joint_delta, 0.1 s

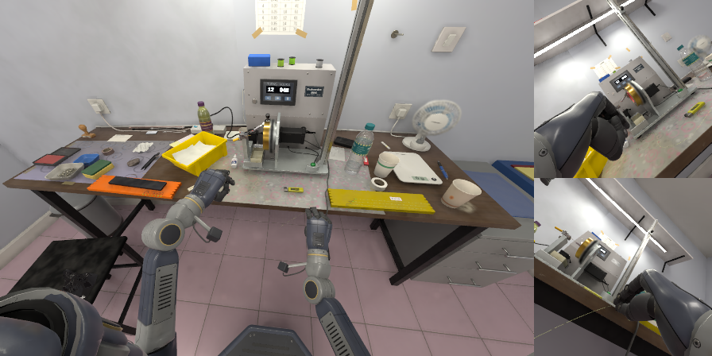R joints -19 -12 -4 93 39 36 -42, 509 -106 770, 95 -1 -31, 31 0 95, 0, tips 15 42 125, 24 48 125, 7 48 126, -10 42 57, -22 41 52. L joints 81 3 -71 125 43 -47 -31, 506 161 889, 72 -26 -64, -61 22 -76, 0, tips 21 -44 80, 17 -48 125, 6 -44 74, -10 -41 66, -22 -39 60. Torso joints 423. Base. Head 6 43. Camera 114 8 1290, 73 7 -68, 10 -100 0

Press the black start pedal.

R510496479544566492449500t501509497i499496498m499496498r500500500l500500500 L499502500501499500502500t501500500i500500500m500500501r500500500l500500500
